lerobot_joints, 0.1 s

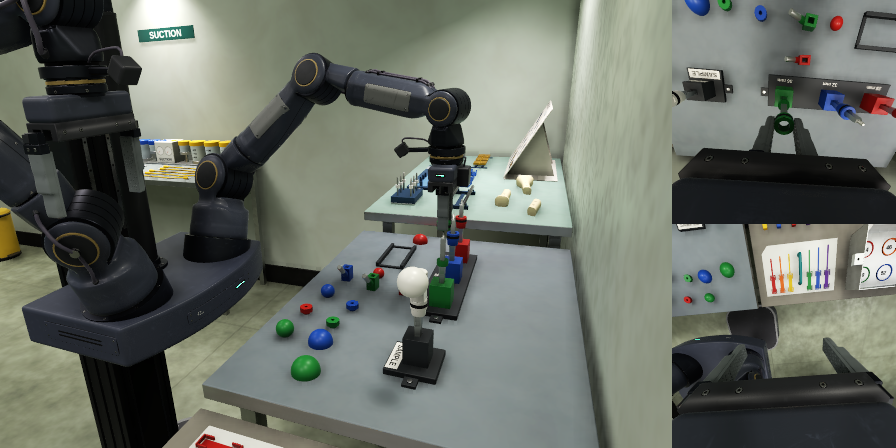R joints -32 -19 -22 101 -27 100 7, 271 -330 1159, 0 0 -100, 0 -100 0, 110. L joints -8 48 2 56 -21 80 14, 610 170 995, 0 0 -100, 0 100 0, 26. Torso joints 499. Base. Camera 769 -735 1294, -38 87 -31, 92 39 -4
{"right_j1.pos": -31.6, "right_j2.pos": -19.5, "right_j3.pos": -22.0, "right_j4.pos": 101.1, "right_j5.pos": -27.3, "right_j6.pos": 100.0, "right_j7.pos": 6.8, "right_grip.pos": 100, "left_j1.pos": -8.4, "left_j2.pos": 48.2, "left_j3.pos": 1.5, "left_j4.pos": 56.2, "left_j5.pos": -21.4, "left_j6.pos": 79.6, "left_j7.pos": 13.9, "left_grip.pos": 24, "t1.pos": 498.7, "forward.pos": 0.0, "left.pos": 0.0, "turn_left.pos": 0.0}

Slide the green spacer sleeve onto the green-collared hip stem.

{"right_j1.pos": -31.6, "right_j2.pos": -19.5, "right_j3.pos": -22.0, "right_j4.pos": 101.1, "right_j5.pos": -27.3, "right_j6.pos": 100.0, "right_j7.pos": 6.8, "right_grip.pos": 100, "left_j1.pos": -8.2, "left_j2.pos": 48.4, "left_j3.pos": 1.5, "left_j4.pos": 56.9, "left_j5.pos": -21.5, "left_j6.pos": 78.7, "left_j7.pos": 14.0, "left_grip.pos": 0, "t1.pos": 498.7, "forward.pos": 0.0, "left.pos": 0.0, "turn_left.pos": 0.0}
